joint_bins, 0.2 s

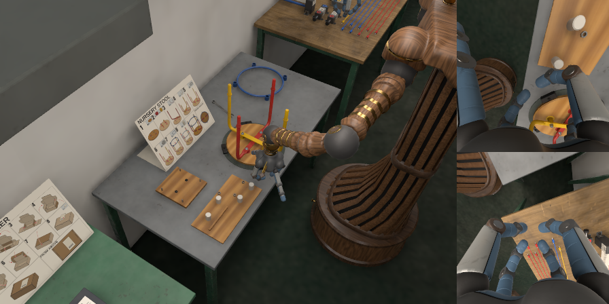R joints 83 87 -83 117 90 -98 98, 539 -486 389, 0 0 -100, 43 -90 0, 40, tips 0 -30 179, 30 0 179, 0 30 179, -29 0 178. L joints 89 93 -130 116 74 -53 -92, 422 552 91, 0 0 -100, 54 84 0, 23, tips 0 21 163, 146 0 158, 0 -21 163, -146 0 157. Torso joints 377. Base. Camera -42 1617 1579, 35 -55 -75, -84 -54 1

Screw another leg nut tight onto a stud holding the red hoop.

128 128 128 128 128 128 128 52 128 128 128 128 128 128 128 128 128 128 128 128 130 127 129 125 130 127 151 30 128 128 128 128 128 128 128 128 128 128 128 128 128 128 128 128
